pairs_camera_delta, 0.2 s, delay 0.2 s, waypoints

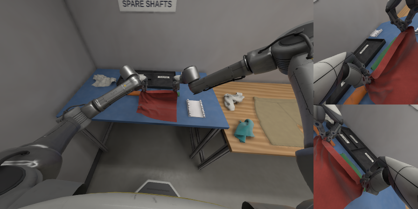R 136 -110 769, 1 61 79, -26 -76 60, 0, tips 18 47 131, 26 52 135, 5 49 135, -12 51 131. L -95 -116 793, 0 61 79, -42 72 -55, 0, tips 17 -42 135, 25 -55 136, 8 -54 135, -11 -52 132. Base. Head 5 48. Camera 630, 0 -66 -75

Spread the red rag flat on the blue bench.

R: position x=+1 y=+0 z=+3 rotation rx=+0.2 ry=+0.0 rz=+0.0 thumb thumb_x=+3 thumb_y=+28 thumb_z=-16 index index_x=-8 index_y=-22 index_z=-12 middle middle_x=-1 middle_y=-10 middle_z=-7 | L: position x=+0 y=+0 z=+3 rotation rx=+0.6 ry=-0.1 rz=-0.1 grip=+1 thumb thumb_x=+6 thumb_y=-44 thumb_z=-24 index index_x=-6 index_y=+23 index_z=-12 middle middle_x=-2 middle_y=+11 middle_z=-6 ring ring_x=+0 ring_y=-1 ring_z=+0 | base forward=+0 left=+0 turn_left=+0.0
